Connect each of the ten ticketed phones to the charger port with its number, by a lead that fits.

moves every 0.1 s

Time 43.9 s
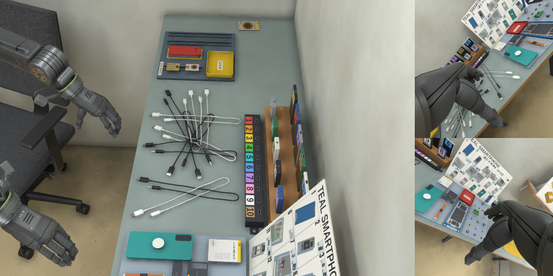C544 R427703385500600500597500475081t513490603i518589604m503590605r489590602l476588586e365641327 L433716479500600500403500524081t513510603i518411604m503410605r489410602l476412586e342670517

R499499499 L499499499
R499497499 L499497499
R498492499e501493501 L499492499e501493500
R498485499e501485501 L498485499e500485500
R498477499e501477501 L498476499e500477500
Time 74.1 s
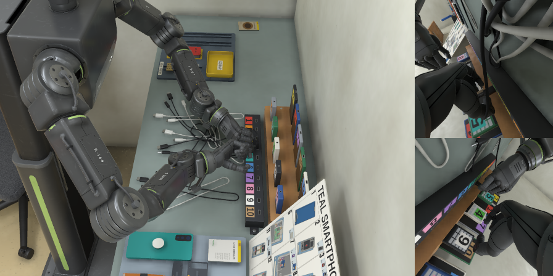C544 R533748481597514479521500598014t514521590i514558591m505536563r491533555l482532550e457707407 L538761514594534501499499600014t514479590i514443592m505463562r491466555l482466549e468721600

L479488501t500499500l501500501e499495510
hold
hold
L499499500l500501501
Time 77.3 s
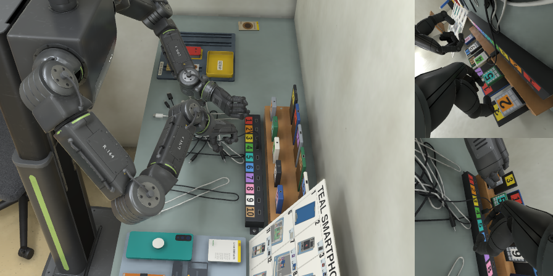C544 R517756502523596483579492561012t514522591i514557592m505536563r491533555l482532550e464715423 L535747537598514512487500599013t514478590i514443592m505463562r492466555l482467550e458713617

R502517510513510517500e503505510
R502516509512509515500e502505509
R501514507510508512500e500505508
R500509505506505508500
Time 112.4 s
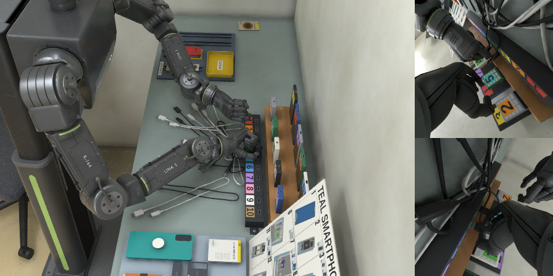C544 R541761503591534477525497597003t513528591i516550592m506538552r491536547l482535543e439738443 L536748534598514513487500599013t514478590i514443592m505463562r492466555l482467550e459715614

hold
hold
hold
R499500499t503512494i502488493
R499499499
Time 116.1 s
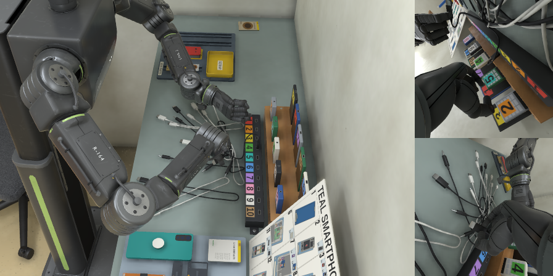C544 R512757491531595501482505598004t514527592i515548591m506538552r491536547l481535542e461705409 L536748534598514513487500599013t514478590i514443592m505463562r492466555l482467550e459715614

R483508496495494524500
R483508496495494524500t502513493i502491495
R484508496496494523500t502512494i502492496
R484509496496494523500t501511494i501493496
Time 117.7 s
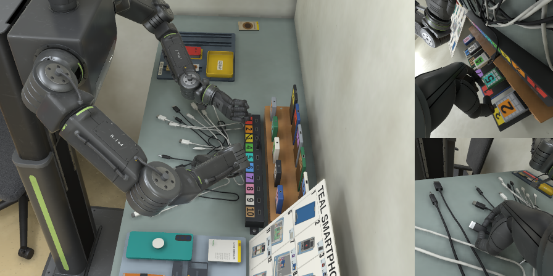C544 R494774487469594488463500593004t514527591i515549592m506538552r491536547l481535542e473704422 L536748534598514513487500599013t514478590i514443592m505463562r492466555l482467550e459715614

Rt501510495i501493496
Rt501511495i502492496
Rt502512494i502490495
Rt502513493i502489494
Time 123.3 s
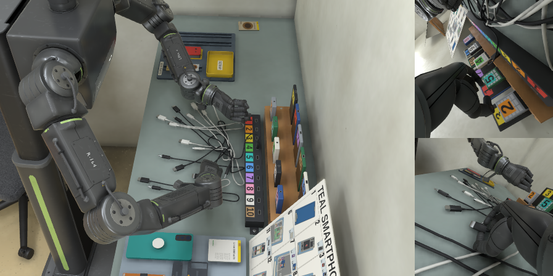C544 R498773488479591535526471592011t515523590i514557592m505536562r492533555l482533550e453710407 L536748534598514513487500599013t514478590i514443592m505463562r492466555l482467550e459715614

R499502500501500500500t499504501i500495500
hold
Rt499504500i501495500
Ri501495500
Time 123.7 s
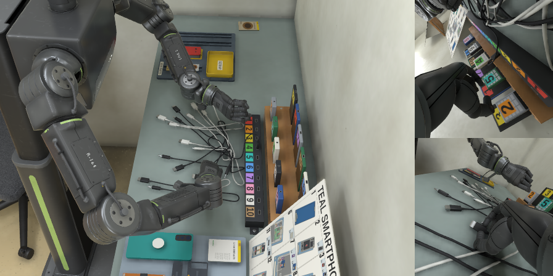C544 R498773488479591535526470592005t516526591i515551592m506536562r492533555l482533550e453710407 L536748534598514513487500599013t514478590i514443592m505463562r492466555l482467550e459715614

Ri501495500
Rt499498499i500499499
Rt499502498i500496498m500500499
Rt500506497i501494497m500500497r500500497l500500498
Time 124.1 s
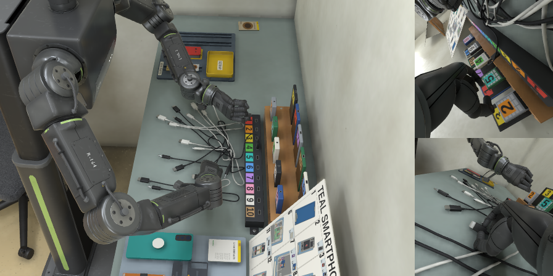C544 R498773488479591536526470592005t516526590i515549592m506536562r492533555l482533550e453710407 L536748534598514513487500599013t514478590i514443592m505463562r492466555l482467550e459715614

Rl501500498
Rm500500497
Rm500500497r500500498l501501498
Rr500500498
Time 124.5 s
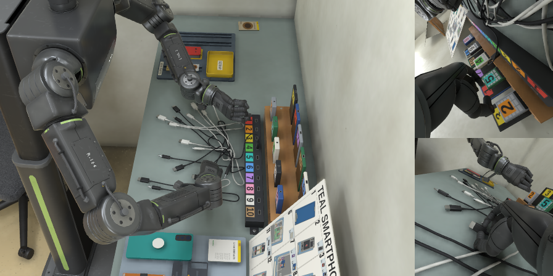C544 R498773488479591536526470592004t516526591i516547591m506536558r492533552l483533548e453710407 L536748534598514513487500599013t514478590i514443592m505463562r492466555l482467550e459715614

Rm500500497r500500498l500500498
hold
Ri500495498m500500497r500500498l500500498
hold
R499501500500500500500 L492499500501501502500t500499500i500501500
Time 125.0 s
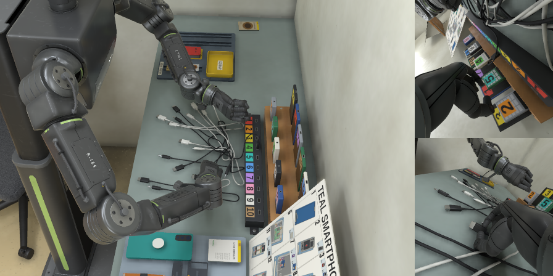C544 R498773488479591536526470592004t516526591i516547591m506537554r492533549l482534545e453710407 L536748534598514513487500599013t514478590i514443592m505463562r492466555l482467550e459715614

R499501500498499500500m500501499r500501498l500501498 L480497499501502504500t500497499i500504499m500500499r500500499l500500499
R498500500497499501500 L463495498500504507500t501495500i501505500m500501500r501500500
R498500500495498501500 L449492497500506510500t500496500r500500501
R498499500493497501500 L439492493500507513500i500504500r500500501l501500500
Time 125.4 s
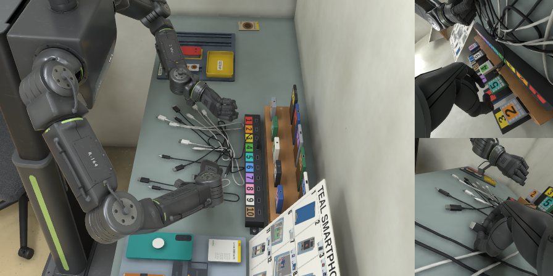C544 R498774488478592532525474593004t515526591i516547590m506537553r492534548l482535543e454710407 L524747533597522509491499600006t515474590i515447592m505464562r492466556l482467550e456713618

R497498501490496502500t500507497m500501499r500501499 L435493489500508514500i500505500e491487515
R497498501488495503500t500505498i501497500m499500500r499501500e520486503 L435497481500508515500t500499500i500505500m500499500
R497498501486494503500t499504498i500498500m500500502r499501501l500500501 L439501473500508515500t500498500i500505500
R498498500486495503500t500504498m500499503r500500502l500500502 L445506463500508514500t500497500i500505500
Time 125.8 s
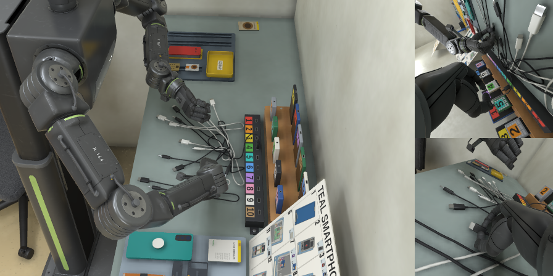C544 R497773488474595518521487597004t514526591i516547591m505538554r491535548l482535543e459706408 L504746526593538501500498600002t514472590i515453592m505463562r492466556l483467550e454710621

R498498500488495502500r500500502 L452510455500508513500t500496500i500505500
R498499500490496502500m500500502r500500502l501499502 L458514449500507512500t500496500i500504500
R498500500491496502500 L464516445501507512500t500496500i500503500
R498500501490496502500 L468518442501507512500t500496500e512533451
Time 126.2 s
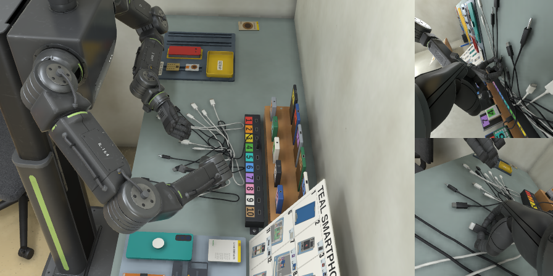C544 R497773487471596505516499599004t514526591i515547591m506537556r491535550l482534546e464703410 L490751509586550494508498600000t514468591i516457592m505463562r492466556l483467550e455721611

R498501500488495503500 L472520442500507511500t500496500e512530448
R498501501486495503500 L481524445500506510500t500495500i500501499
R497502501486495503500 L496530453500504508500t501498499i501503498r500500499
R498502501487495502500 L511532464500503506500t501498498i501504497m500500498r500500498l500500499
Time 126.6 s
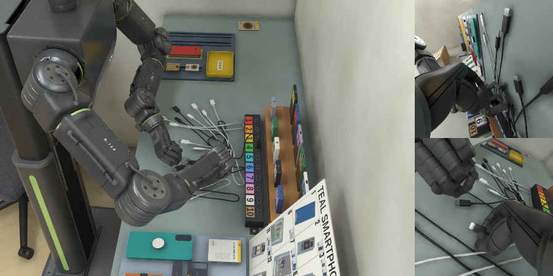C544 R496774487468594490510514598004t514526591i515547591m506537556r491535550l482534546e469701413 L485760491580559489514499599000t514466591i516457592m505463562r492466556l483467550e459730595

R498502500489496502500 L520529477m500500497r500500497l500500498
R498502500492497502500 L521523487
R498501500494498501500 L518517493m500500497r500500498l500500498
R498501501496498501500 L512511496r500499498l500499499
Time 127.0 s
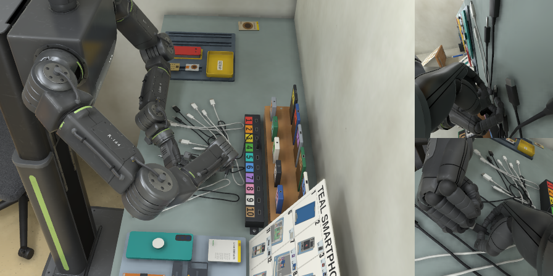C544 R496774487467592480507524597004t515525591i516547591m506537556r491535550l482534546e472700416 L492768486579560488515500599000t515467590i516458591m506463559r492466553l482467547e461731588

Ll500499499
Rt500506498i500497499 Lt500498499i500502499m500500499l500499499
Ri501496499m500500499r500500499l500500499
Rt501507497l500501499 L500500501r500500499
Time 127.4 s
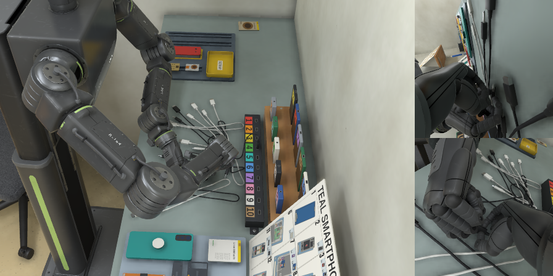C544 R496774487467592478506525597004t514525592i516546591m506537556r492535550l482534545e473700417 L493769486579561488515500599000t514467590i516458591m506463557r492466552l482466546e462731588

Ri501495498m500500498r500501498l500501498
Rt501508496m500500498
Rr500501498 L501501500
Rm500500498l500500499 L502503500
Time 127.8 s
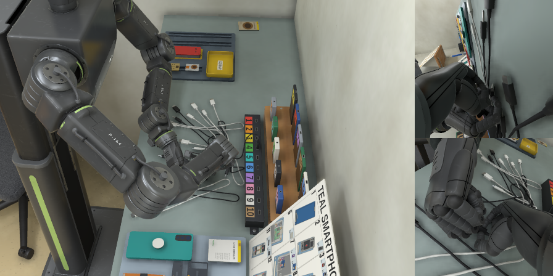C544 R496774487467592478506525597004t515525591i516546591m506537554r492536548l482535544e473700417 L493769486579561488515500599000t514467590i516458591m506463557r492466551l482466546e462731588

L502504500
L501505500
L500505500t501499499
Rt500506497i500497499 L500504500
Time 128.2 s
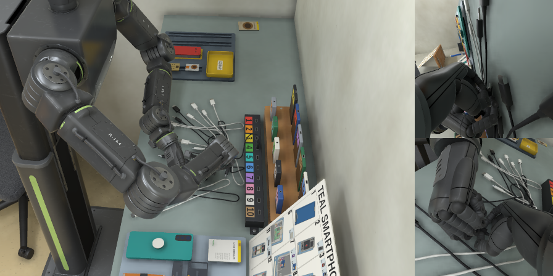C544 R496774487467592478506525597004t515525591i516546591m506537553r492536547l482535543e473700417 L494771486579560488515500599000t514467590i516458591m506463557r492466551l482466546e462731587

Rt500502499i500499499 L500504500t501499499i501502498
Rt500499500i500500499 L500505500t501496498i501504497
Rt500498500i500501500 Lm500500498r500499498l500500498
Rt500497500i500502500
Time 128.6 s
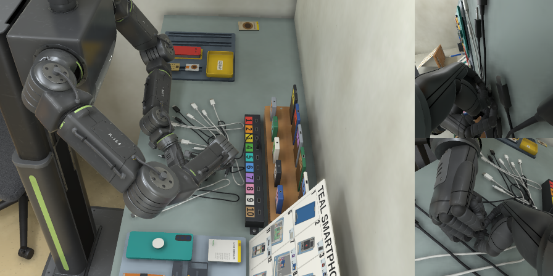C544 R496774487467592478506525597006t515524591i516547591m506537553r492536547l482535543e473700417 L494771486579560488515500599000t514467589i517458590m506463556r492465550l482466545e461732587

Rt500497500i500503500 Lt502496499m500500497r500500498
R499501499501500500500t499495500i499508500m500500502r500499501l500500501 Lt501495499i500505499r500499498l500499498
R499501499504501501500t499495500i498511501m500500505r500499504l500499503 Lm500500498
R499501498507502503500t500499499i498513501m500500506r500499503 Lm500499498
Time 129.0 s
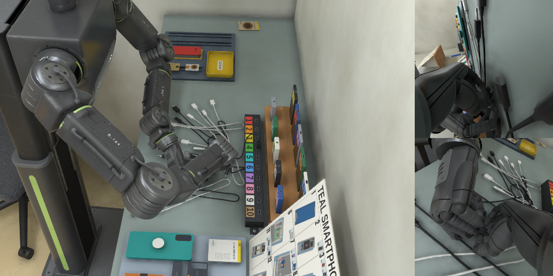C544 R495774487466592480506523597015t514518591i515554590m506537556r492535550l482534545e473700417 L494771486579560488515500599000t514467590i516459591m506463554r492464548l482465543e461732587

R499502498510502505500i498511501m500500505r500498503l501499504 Li501504498r499499499
R500502498511502506500i499509501m500500505r500499504l501499503
R499502498512503506500t500502500i499506502l501499503 Lt501497499i500502499
R499502498512503505500t500501500i499505503 Lt501498499i500501499m500501502r500501501l501500501
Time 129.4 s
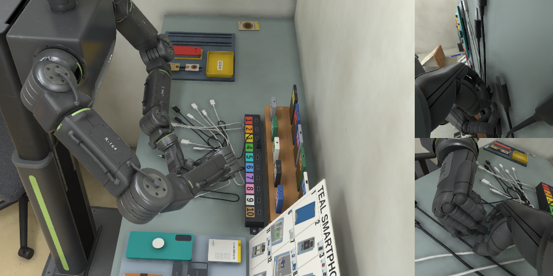C544 R495774486461592491507513599016t514520590i514561590m506537561r492534553l482533548e470702416 L494771486579560488515500599000t514467590i517459591m506462553r491463547l482465543e461732587

R499502498511503505500r500500502 Lm500501503r500501502l501501502
R499502498511502505500i499502502l500500501 Lm500501503r500501503
R499502499508502504500i500501502 Li500501500m500500502r500501502l500501502
Ri500500502 Lm500500502
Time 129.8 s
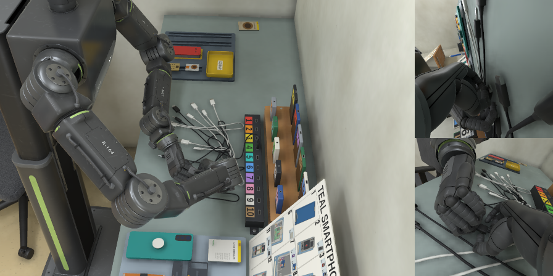C544 R495775486455589504510501600016t514521590i514562592m506537562r492533555l482533550e467705415 L494771486579560488515500599000t514467590i516458590m506463556r491465550l482466545e461732587

Ri500499502
Ri500498501 Lt500499499r500500501
Ri500498501
Ri500498501
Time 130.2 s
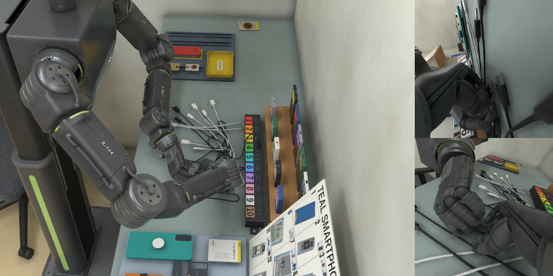C544 R495774486455589504510500600016t514520590i514560592m506537562r492534555l482533550e467706415 L494771486579560488515500599000t514468589i516458590m506463557r491465551l482466546e461732587

R499502499500500499500i500497501
R499502499500500497500
R499502499500500495500t500501500
R499502500499500493500i499498500
R499502499499500494500t499501500
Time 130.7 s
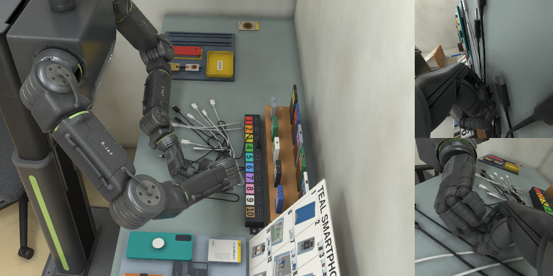C544 R495775486458591504510500600015t514521590i514558592m506537562r492534555l482533550e466705414 L494771486579560488515500599000t514468589i516458590m506463557r491465551l482466546e461732587

hold
hold
Li500500501
Rt500505500i501494500
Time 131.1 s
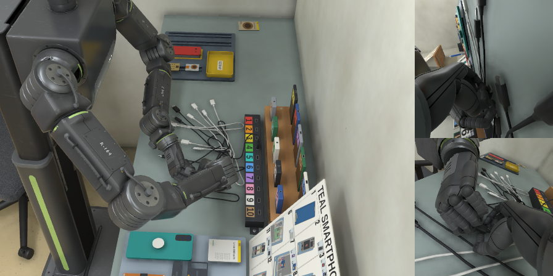C544 R495775486462592503510500600014t514521591i514557592m506537562r492534555l482533550e466705413 L494771486579560488515500599000t514468589i516458590m506463557r491465551l482466546e461732587

hold
hold
Ri500499500
Rt500503500
Rt500503500
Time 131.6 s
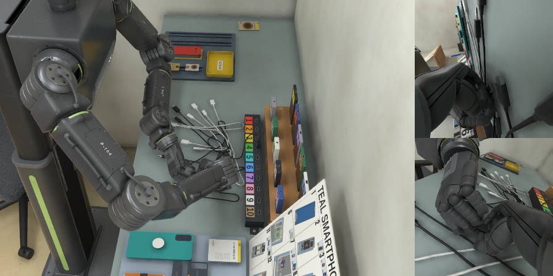C544 R495775486462592503510501600008t515525591i515553592m506537562r492534555l482533550e466705413 L494771486579560488515500599000t514468589i517458590m506463557r491465551l482466546e461732587

Rt500504500
hold
Rt499504500
hold
hold
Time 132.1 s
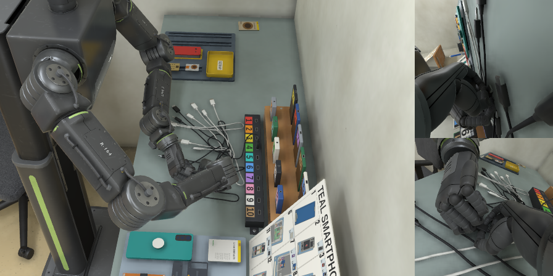C544 R495775486462592503510501600005t515527591i515553592m506537562r492534555l482533550e466705413 L494771486579560488515500599000t514468589i517458590m506463557r491465551l482466546e461732587

Rt499500499i500497499
Rt500503498i501495498m500499499r500501498l500500499
Rt500506497i501492497m500500497r500500497l501500498
Rt500506497
Rm500500497r500500498l501500498
Rm500500497r500500498l500500498
Rr500500498l500500498
Rm500500497r500500498l500500498
Rt500506498r500500498l500500498
Rt500508497i501492496m500500498r500500498 L499501501
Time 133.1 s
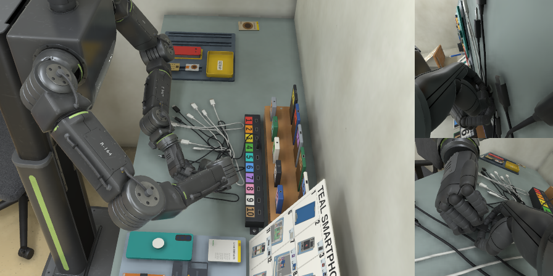C544 R495775486462592503510501600004t515528590i515551591m506537556r492534550l482533546e466705413 L494771486579560488515500599000t514468589i516458590m506463557r491465551l482466546e461732587

Rt501513494i503487493m500501498r500501498l500501499 L496497503
Rt502517490i504483490 L491492505
Rl500501499 L485484508
R499500501m500500499r499501499l500501499 L480477512500500499500t501498500i501501499
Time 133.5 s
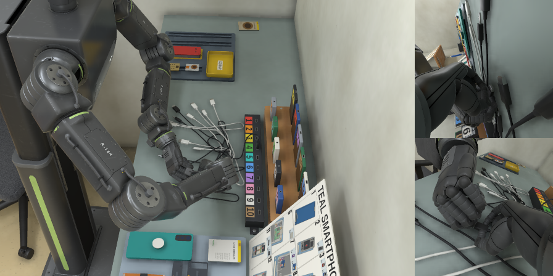C544 R495775486462592503510501600003t516529589i515550591m506538553r492534548l482534544e465705413 L492769487579561488515500599000t514468589i516458591m506463557r491465551l482466546e461731589

R499497501 L479469521500499498500e496493521
R499493501t501517491l500501499 L483465531500498496500i500501499e495488530
R500487501500500498500 L496466543500497494500
R501483502500500496500t501513494i503487493r500501499e502489494 L510471551500495492500
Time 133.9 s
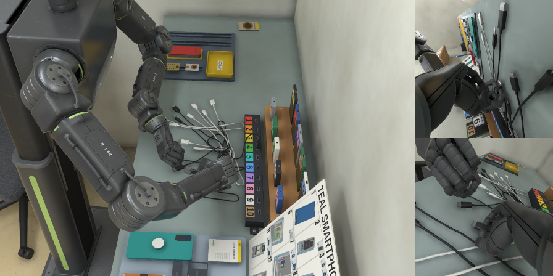C544 R495774486462592503510500600003t515529589i515550591m506538553r491535548l482535543e465704412 L486760494580559489514499599000t515467590i517457591m506463557r491465551l482466546e459728597

R503480503500500492500t501508497i502491496m500500499l500501499e502486491 L521476555500495490500
R505480504499500489500t501507497i502492496 L526478556500494490500
R507481506499499484500 L529480555500494489500
R508483507498499480500 L532481554500494489500
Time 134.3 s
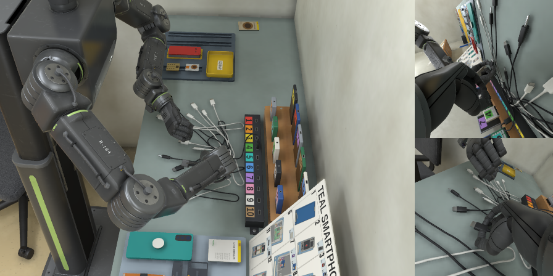C544 R497768487471596503510500600003t515528590i516550592m506538552r491536547l481536542e466700409 L493752512586551493509498600000t515467590i516457591m506463557r491465551l482466546e456718613

R509485508499499477500 L538484549500493487500i500502499
R509487508499499476500 L544487544500493486500
R510489508499499475500 L551492534500492485500e500485511
R510491508499499475500 L557497525500492485500e506495501
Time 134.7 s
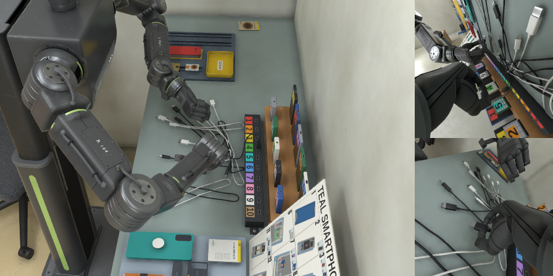C544 R502763490499600501508499600004t515528590i516550592m506538552r491536547l481536542e465697406 L508746529593536501500498600000t515467590i516458591m506463557r491465551l482466546e453709622

R510492508498500475500 L561502515500491484500e511507489
R510493508498500475500 L561506508500492485500
R510493508498500475500 L556506503500492486500
R511492508499499475500 L546506500500494489500
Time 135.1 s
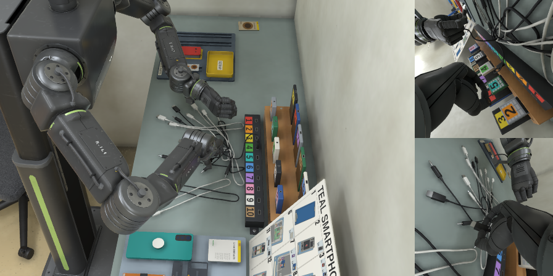C544 R506761492527596499508499600004t515528590i516550592m506538552r491536547l481536542e463698406 L528747534598520509491499600000t515467590i516458591m506463557r491465551l482466546e457712618

R512493508498499475500 L529504499
R513493508498499474500m500500501
R514494509498499474500t501509496i501491495 L503501499500499499500t500498499
R515494509498499474500t501511495i501489494
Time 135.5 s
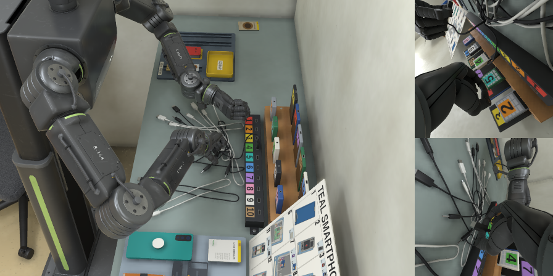C544 R511758495552585498506499600003t515528590i516550592m506538552r491536547l481536542e459704407 L536748534598514513487499599000t514467590i516458591m506463557r491465551l482466546e459715615

R517495509498500475500t502513494i502487493
R518496508498500475500t502514493i502486492
R521497508498500475500t502516491i503485491
R523497508498499474500t503518490i504483490 L499499500
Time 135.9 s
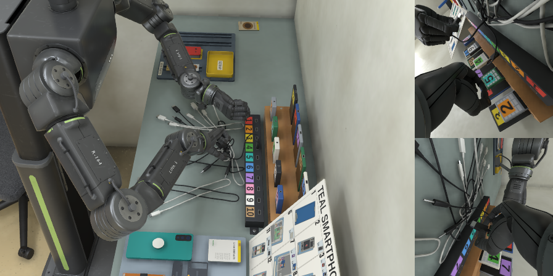C544 R517756498571570497506499600003t515528590i515550591m506538553r491536547l481536542e455712410 L536748534598514513487499599000t514467590i516458591m506463557r491465551l482466546e459715614

R528498509498499474500
R532499509498499475500t502517490
R538502509498500478500
R541504508498500482500
